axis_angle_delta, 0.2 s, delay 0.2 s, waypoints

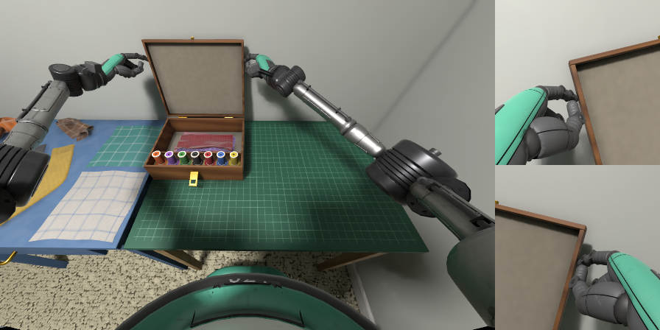R 740 -4 261, 50 51 -70, 81 -1 58, 0, tips 33 78 94, 27 110 121, 5 40 64, -10 38 59, -22 38 55. L 745 381 261, 50 -52 -70, -81 0 -58, 0, tips 32 -78 94, 27 -110 121, 5 -40 64, -10 -38 59, -22 -38 55. Base. Head 0 48. Camera 109 0 546, 61 0 -79, 0 -100 0

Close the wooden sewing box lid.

right position: 0.1 0.3 0.0; rotation: -0.70 0.27 -0.66 0.3; thumb: 0.0 0.0 0.1; index: 0.2 -0.1 0.0; middle: 0.0 0.0 0.0; ring: 0.0 0.0 0.0; little: 0.0 0.0 0.0
left position: 0.1 -0.3 0.0; rotation: 0.81 -0.11 -0.58 0.4; thumb: 0.1 -0.1 0.1; index: 0.2 0.1 0.0; middle: 0.0 0.0 0.0; ring: 0.0 0.0 0.0; little: 0.0 0.0 0.0
base: 0.0 0.0 0.0
head: -0.5 0.0
